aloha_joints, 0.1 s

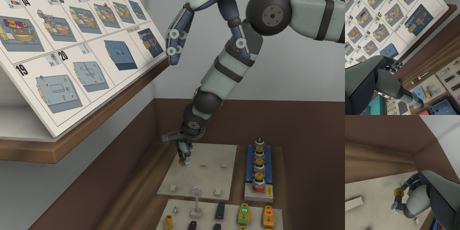R joints 108 -1 -5 81 30 -11 60, 563 -360 857, 0 0 -100, 34 -94 0, 8, tips 15 25 90, 15 53 92, 5 37 56, -9 33 51. L joints 164 1 45 100 42 -30 7, 488 22 1233, 0 0 -100, -100 0 0, 81, tips 13 10 103, 18 -89 104, 3 -89 105, -11 -90 102. Torso joints 776. Base. Camera 494 501 1320, 10 -93 -34, -99 -9 -6
[2.867, 0.019, 0.794, 1.739, 0.731, -0.528, 0.114, 1.00, 0.013, 0.010, 0.103, 0.018, -0.089, 0.104, 0.003, -0.089, 0.105, -0.011, -0.090, 0.102, 1.883, -0.011, -0.092, 1.413, 0.520, -0.186, 1.041, 0.10, 0.015, 0.025, 0.090, 0.015, 0.053, 0.092, 0.005, 0.037, 0.056, -0.009, 0.033, 0.051, 0.776, 0.000, 0.000, 0.000]

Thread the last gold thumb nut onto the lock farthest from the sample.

[2.866, 0.019, 0.793, 1.737, 0.731, -0.528, 0.114, 1.00, 0.013, 0.010, 0.103, 0.018, -0.089, 0.104, 0.003, -0.089, 0.105, -0.011, -0.090, 0.102, 2.042, 0.044, -0.191, 1.721, 0.347, 0.089, 0.867, 0.00, 0.015, 0.031, 0.088, 0.016, 0.047, 0.089, 0.005, 0.037, 0.055, -0.009, 0.034, 0.049, 0.775, 0.000, 0.000, 0.000]
